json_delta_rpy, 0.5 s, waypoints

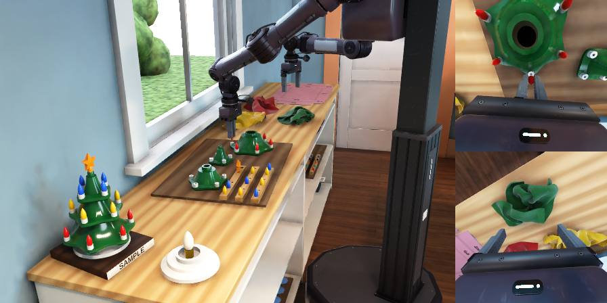R 582 -311 165, 0 0 -100, 0 100 0, 110. L 552 184 67, 0 0 -100, -22 98 0, 12. Base. Camera -533 1470 626, 61 -71 -35, -77 -64 -4

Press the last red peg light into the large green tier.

{"right": {"position": {"x": 0.3, "y": -0.1, "z": -0.2}}, "left": {"position": {"x": -0.1, "y": -0.1, "z": -14.9}, "rotation": {"roll": -0.1, "pitch": -0.1, "yaw": 0.0}, "grip": 0.00}, "base": {"forward": 0.1, "left": 0.0, "turn_left": 0.0}}
